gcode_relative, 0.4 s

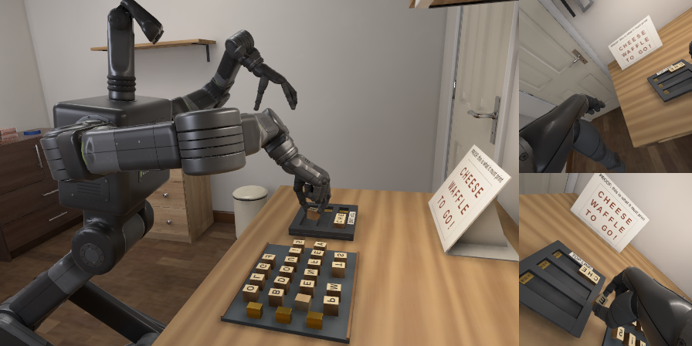R 508 -37 76, -1 0 -100, 99 -14 -1, 7, tips 24 32 123, 15 65 125, 6 44 64, -10 41 57, -21 40 52. L 391 321 282, 0 0 -100, -100 0 0, 96, tips 15 12 123, 21 -106 124, 4 -106 125, -13 -107 122, -28 -104 102. Base. Camera 508 -850 406, -14 95 -28, 99 14 -5

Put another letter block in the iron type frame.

T1 G91 G1 X52.3 Y53.8 Z-1.9 A-0.1 B-0.1 C-1.6 S0.0
T1 M100 (thumb) -1.3 6.3 -2.1
T1 M100 (index) 1.3 -6.7 -2.5
T1 M100 (ring) -1.1 2.0 -1.3
T1 M100 (little) -0.3 0.9 -0.9
T2 G91 G1 X-0.4 Y-0.3 Z0.2
